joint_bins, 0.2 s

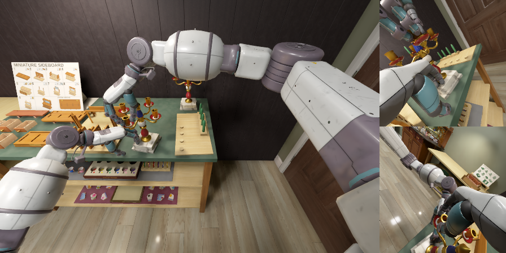R joints 124 36 -91 93 115 -60 -36, 733 10 225, 0 1 -100, 3 100 1, 19, tips 21 37 154, 34 75 155, 9 78 155. L joints 66 29 -31 94 79 -65 -41, 769 41 43, 13 -34 -93, -30 88 -36, 61, tips 22 -17 153, 30 -99 154, 6 -99 154. Torso joints 414. Base. Head -24 40. Camera 219 -35 557, 70 -32 -64, -41 -91 0

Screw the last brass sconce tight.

126 128 127 127 129 129 125 15 129 139 126 127 125 127 127 123 127 126 128 128 127 128 129 126 123 128 128 128 128 128 128 128 128 128 132 128 128 128 128 128
